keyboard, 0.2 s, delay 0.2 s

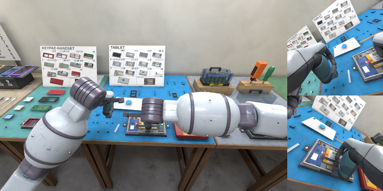R 27 540 447, -2 100 -1, 18 1 98, 1, tips 24 43 133, 27 73 134, 9 55 82. L -165 461 465, -1 100 5, 9 6 -99, 0, tips 24 -49 133, 28 -65 135, 9 -54 85. Base. Camera 556, 0 60 80, 100 0 0

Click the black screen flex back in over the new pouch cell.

R> r4 z2
